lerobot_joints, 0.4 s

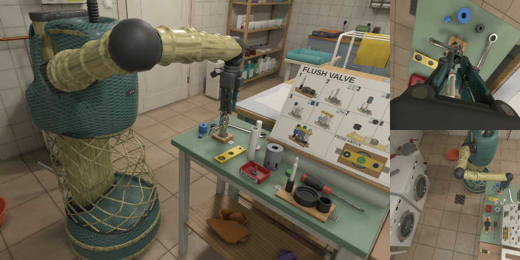R joints 113 24 77 109 109 80 -84, 628 67 160, 0 0 -100, 25 97 0, 17. Torso joints 515. Camera 880 -894 587, -33 81 -48, 92 40 3
{"j1.pos": 112.8, "j2.pos": 23.7, "j3.pos": 76.6, "j4.pos": 109.5, "j5.pos": 108.7, "j6.pos": 79.7, "j7.pos": -83.7, "grip.pos": 15, "t1.pos": 515.4}

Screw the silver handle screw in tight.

{"j1.pos": 108.7, "j2.pos": 23.3, "j3.pos": 81.3, "j4.pos": 108.9, "j5.pos": 106.2, "j6.pos": 83.6, "j7.pos": -130.4, "grip.pos": 15, "t1.pos": 515.1}
